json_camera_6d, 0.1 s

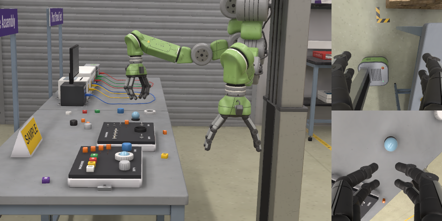R -127 -65 2253, 5 99 9, 81 -9 57, 30, tips 18 -23 147, 18 23 146, -18 23 146, -18 -23 147. L 195 102 1451, -2 98 21, -100 -2 -1, 126, tips 18 74 147, 18 -74 147, -18 -74 147, -18 74 147. Base. Camera 518, 2 -98 -20
{"right": {"position": [-0.127, -0.065, 2.253], "rotation": [-0.579, -0.050, 0.814, 0.814, -0.094, 0.573], "gripper": 0.030, "thumb": [0.018, -0.023, 0.147], "index": [0.018, 0.023, 0.146], "middle": [-0.018, 0.023, 0.146], "ring": [-0.018, -0.023, 0.147]}, "left": {"position": [0.195, 0.102, 1.451], "rotation": [0.002, 0.208, -0.978, -1.000, -0.024, -0.007], "gripper": 0.126, "thumb": [0.018, 0.074, 0.147], "index": [0.018, -0.074, 0.147], "middle": [-0.018, -0.074, 0.147], "ring": [-0.018, 0.074, 0.147]}, "base": [0.000, 0.000, 0.000]}

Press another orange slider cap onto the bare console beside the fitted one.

{"right": {"position": [-0.088, -0.051, 2.197], "rotation": [-0.803, 0.001, 0.595, 0.588, -0.154, 0.794], "gripper": 0.031, "thumb": [0.018, -0.023, 0.146], "index": [0.018, 0.023, 0.146], "middle": [-0.018, 0.022, 0.146], "ring": [-0.018, -0.022, 0.146]}, "left": {"position": [0.195, 0.102, 1.451], "rotation": [0.002, 0.209, -0.978, -1.000, -0.024, -0.007], "gripper": 0.126, "thumb": [0.018, 0.074, 0.147], "index": [0.018, -0.074, 0.147], "middle": [-0.018, -0.074, 0.147], "ring": [-0.018, 0.074, 0.147]}, "base": [0.000, 0.000, 0.000]}
